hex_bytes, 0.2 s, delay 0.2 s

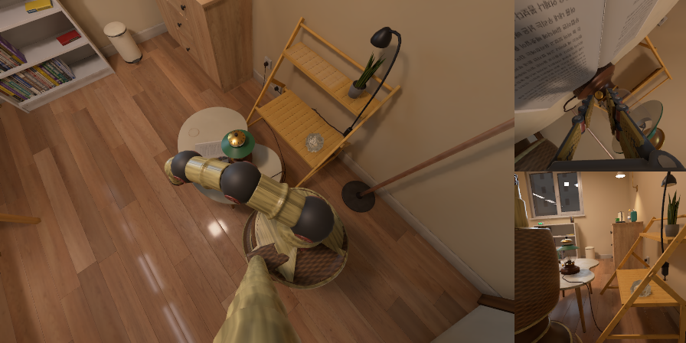R -194 1004 468, 82 29 49, -21 -65 73, 26. Base. Camera 1177, 1 93 37, 100 -1 0

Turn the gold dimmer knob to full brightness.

7CF7D788E7A284F7D6CE0800800800
